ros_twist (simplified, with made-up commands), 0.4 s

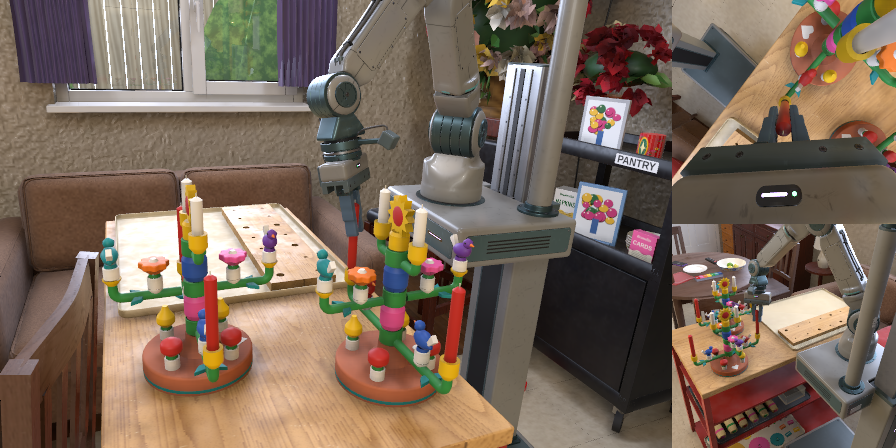R 415 267 198, -17 14 -98, 65 76 0, 15. Base. Camera 741 1062 493, -33 -89 -32, -94 33 4

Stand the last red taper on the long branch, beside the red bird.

twist: {linear: {x: 0.000, y: 0.000, z: -0.023}, angular: {x: 0.00, y: 0.00, z: 0.00}}
gripper: {position: 0.000}
cmd_vel: {linear: {x: 0.000, y: 0.000}, angular: {z: 0.000}}
